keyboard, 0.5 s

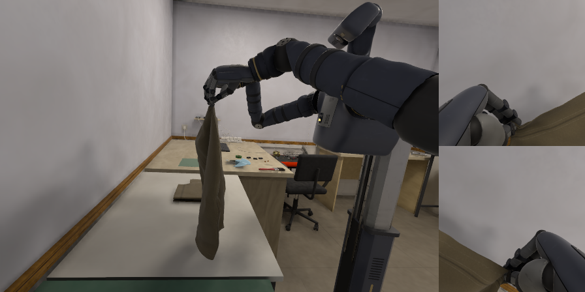R -34 -10 923, -41 90 -13, -90 -43 -9, 0, tips 13 44 124, 21 53 126, 3 50 125, -12 47 122, -27 49 110. L -13 -11 606, -38 82 43, 90 43 -3, 0, tips 12 -51 120, 21 -55 126, 4 -57 127, -13 -47 122, -28 -49 109. Base. Camera 532, 1 20 98, 100 -6 0

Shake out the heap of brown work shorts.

R> d1 w1
